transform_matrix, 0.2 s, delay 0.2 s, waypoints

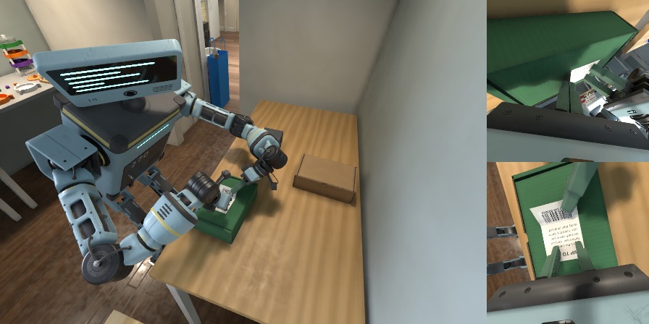R 480 -50 92, -2 41 -91, 100 2 -1, 30. L 498 28 103, -56 -52 -64, 2 -78 62, 0. Base. Camera 778 -484 780, -32 67 -67, 90 43 1
right matrix: -0.017 1.000 -0.016 0.480 0.910 0.022 0.415 -0.050 0.415 -0.007 -0.910 0.092; gripper: 0.030
left matrix: 0.826 0.016 -0.564 0.498 -0.339 -0.784 -0.520 0.028 -0.450 0.621 -0.642 0.103; gripper: 0.000
base: 0.000 0.000 0.000

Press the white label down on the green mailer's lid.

right matrix: -0.017 1.000 -0.016 0.480 0.910 0.022 0.414 -0.051 0.415 -0.007 -0.910 0.084
left matrix: 0.824 0.019 -0.566 0.498 -0.339 -0.784 -0.520 0.028 -0.454 0.620 -0.640 0.107; gripper: 0.019
base: 0.000 -0.001 0.000
